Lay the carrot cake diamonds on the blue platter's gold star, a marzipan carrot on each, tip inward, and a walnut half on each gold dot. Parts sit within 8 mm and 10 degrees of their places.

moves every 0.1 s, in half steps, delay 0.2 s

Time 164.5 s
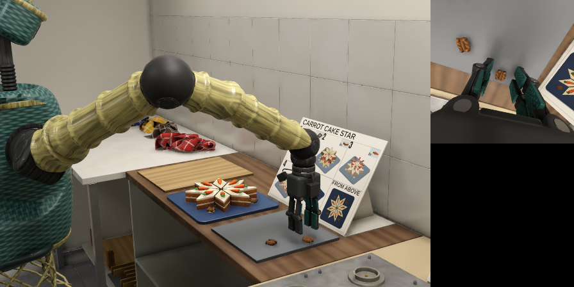C515 R558658618500600500585500552044e474546551

R500534504
R499524503
R498512501499500498500
R498502501
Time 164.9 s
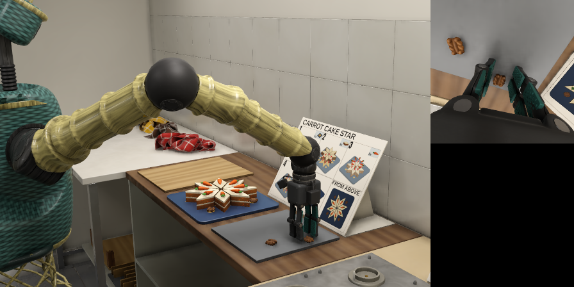C515 R558665619499600500585500552038e477548553

hold
R498498501500500500485
hold
hold
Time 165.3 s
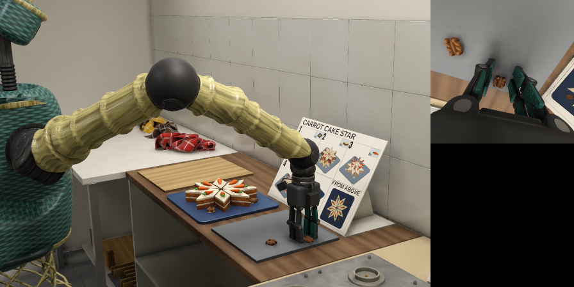C515 R558666619500600500585500552038e477548553

hold
hold
hold
R500482500
R496466505
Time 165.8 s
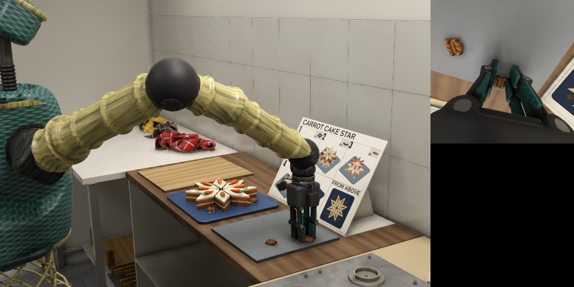C515 R558666619500600500585500552025e477548553

R477452525500494500500e484480496
R456448548500488500500e481474499
R441452566500486500500e484466509
R432458578500484500500e488464516
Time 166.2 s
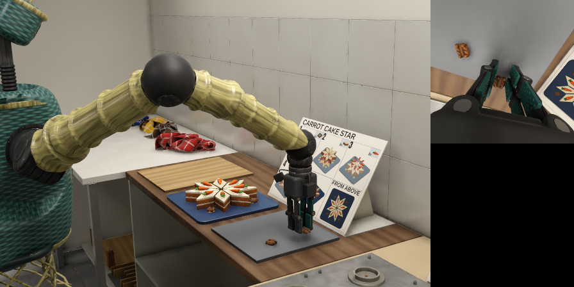C515 R553657624500600500583500556025e473543552

R426470581500482500500e493466525
R425480582500482500500e496468530
R424488585501484502500e502472536
R424494585501484502500e507474540
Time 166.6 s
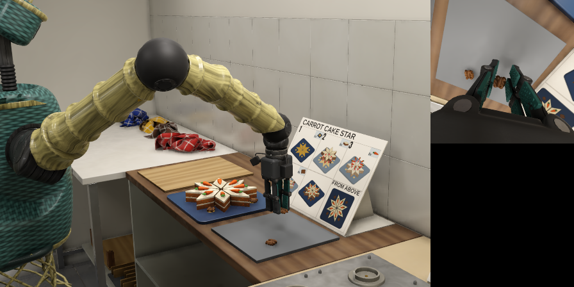C515 R538650641501600500575499566025e471535557

R424498585501484502500e510476545
R423500583501484502500e510476550
R423500583501482502500e510476554
R424500585501482502500e512476558
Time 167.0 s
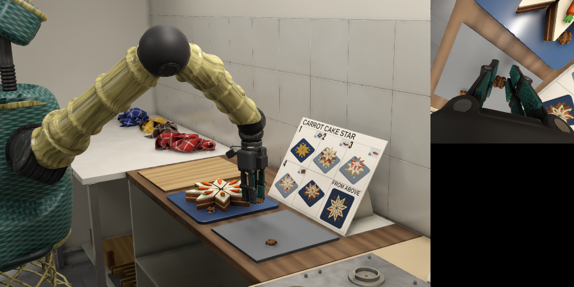C515 R521649659501600500567500574025e473529568

R424500585501484502500e513478564
R424500585500484500500e511478567
R424500585500484500500
R424500585501482502500
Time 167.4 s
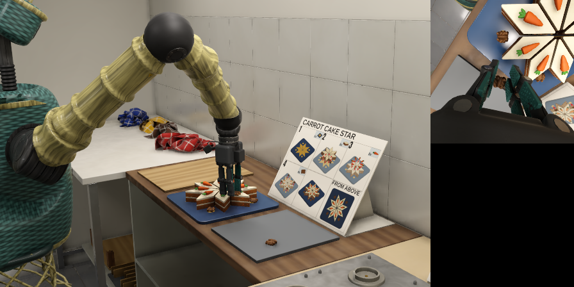C515 R504649677501600499557500582025e475523582

R422502586503482501500e509484576
R424502585503484501500e508486578
R426500584501484502500e505486582
R424500585501484502500e503488586
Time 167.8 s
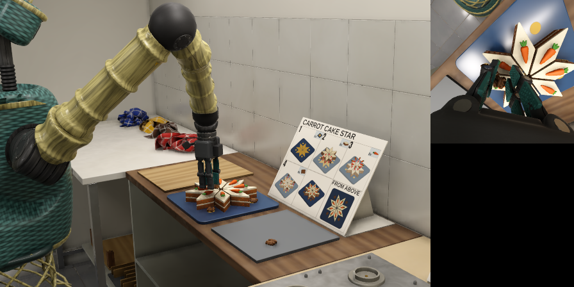C515 R487649695501600499545500589025e476518600

R430500579501484502500
R437500571501486502500
R455500553503490501500
R470500536503494501500
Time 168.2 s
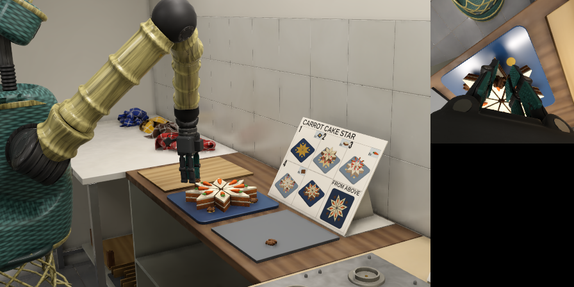C515 R472649711501600499535501594025e475515619

R485500518501496502500
hold
hold
hold
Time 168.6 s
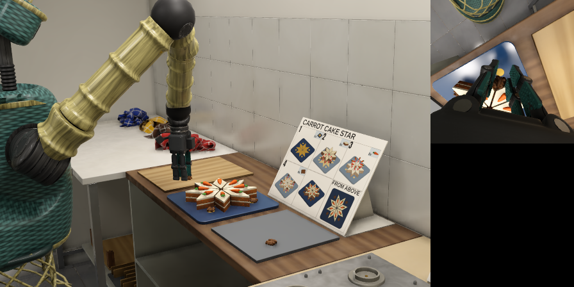C515 R468650716500600499531500595025e474514624

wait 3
R500500500
hold
R500500500
hold
hold
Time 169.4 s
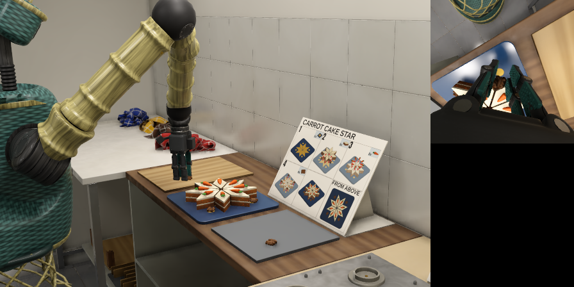C515 R468650716500600500531500595025e474515624

R502522499
R504546500e517520522
R507560501e521526529
R508560498e518524531
R505546497
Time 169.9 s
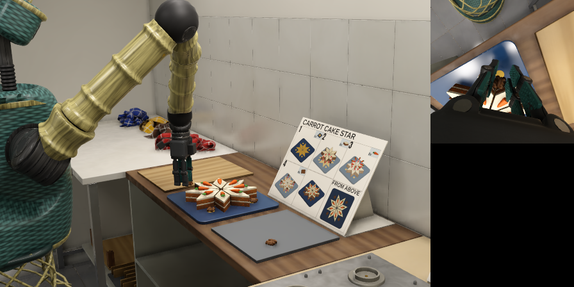C515 R469658716500600500531501595025e477518628

R503530498502500499506
R502512499
R500504500
hold
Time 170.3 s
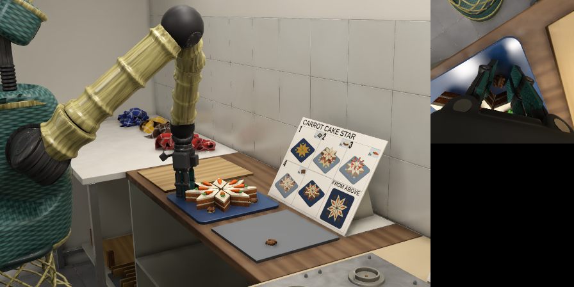C515 R470665715500600500531500595031e479521632

hold
hold
R498484501
R496468500
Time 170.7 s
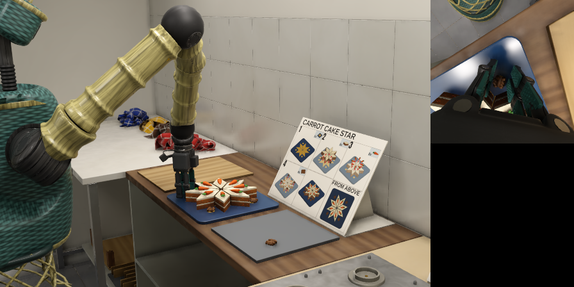C515 R470665715500600500531500595031e479521632

R494454501
R495446499
R509446476498502501500e490486441
R528452447498506501513e493492414
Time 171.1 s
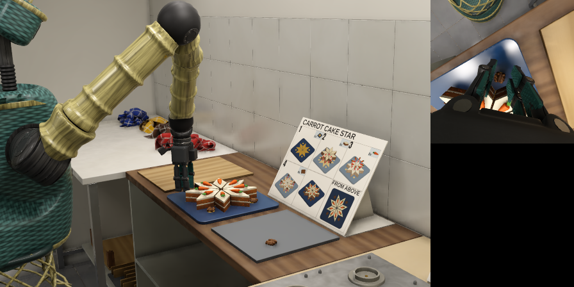C515 R469656715500600501531499595031e476517626

R543468422500508500500e494500397
R552486409500506500500e497508394
R555496407500506500500e498514395
R557500406500508500500e494518397
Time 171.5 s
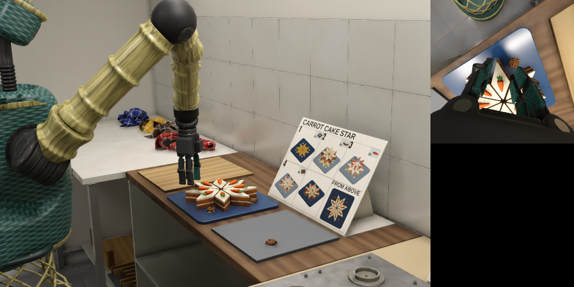C515 R477649700500600500536500593044e475517605

R558502405497508499500e490522402
R558500405497506499500
R557500406497506499500
R557500406499506498500e482528407
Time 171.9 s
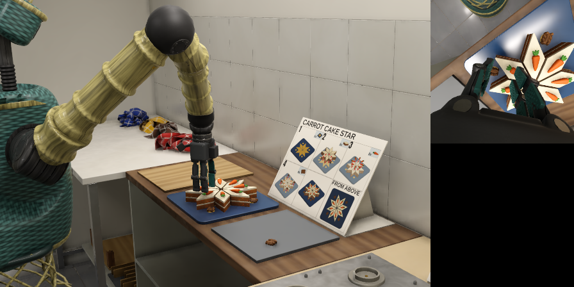C515 R491649679500600501541500591044e474522582

R558500405499508498500e478532409
R560502404497508499500e477534414
R558502405497506499500e475536420
R558504407497506499500e475536424
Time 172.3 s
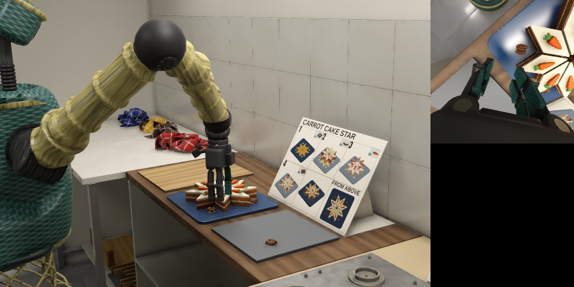C515 R503649659500600501546499589044e469529561

R558508407497508499500e475536431
R558514405497508499500e476536438
R559518406499508498500e479538443
R558524407499506498500e481538451
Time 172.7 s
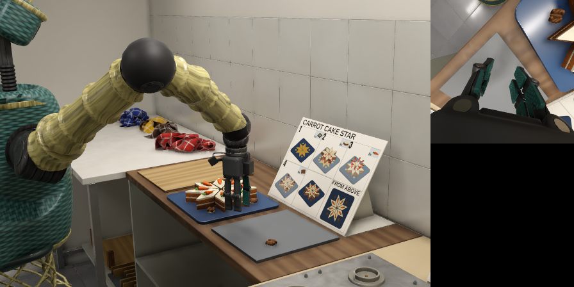C515 R516651638499600501550500587044e464539544

R553528415497506499500e486536460
R545526426497506499500e489530469
R535520444e494520481
R523512464496504498500e497512490
